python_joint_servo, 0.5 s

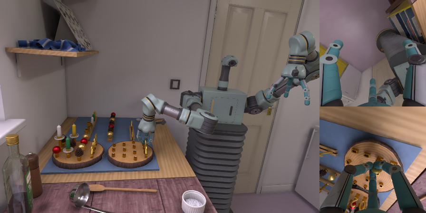R joints 86 -11 76 112 35 119 42, 329 -462 102, -26 -7 -96, 96 -11 -25, 2, tips 0 -8 146, 9 5 146, -7 4 146. L joints 142 28 -104 81 -100 140 -89, 421 167 417, 0 0 -100, 0 -100 0, 142, tips 0 82 147, 71 -41 147, -71 -41 147. Torso joints 341. Base. Camera 1285 -412 568, -96 1 -27, -1 100 8
right.servo_j([1.495, -0.193, 1.323, 1.956, 0.606, 2.085, 0.734])
right.gripper.move(0.002)
right.move_thumb(0.000, -0.008, 0.146)
right.move_index(0.009, 0.005, 0.146)
right.move_middle(-0.007, 0.004, 0.146)
left.servo_j([2.485, 0.495, -1.807, 1.422, -1.744, 2.439, -1.548])
left.gripper.move(0.142)
left.move_thumb(0.000, 0.082, 0.147)
left.move_index(0.071, -0.041, 0.147)
left.move_middle(-0.071, -0.041, 0.147)
torso.move(0.341)
base.move(0.000, 0.000, 0.000)

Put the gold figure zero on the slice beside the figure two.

right.servo_j([1.481, -0.193, 1.326, 1.957, 0.623, 2.085, 0.736])
right.gripper.move(0.008)
right.move_thumb(0.000, 0.005, 0.138)
right.move_index(-0.009, -0.005, 0.133)
right.move_middle(0.011, -0.004, 0.134)
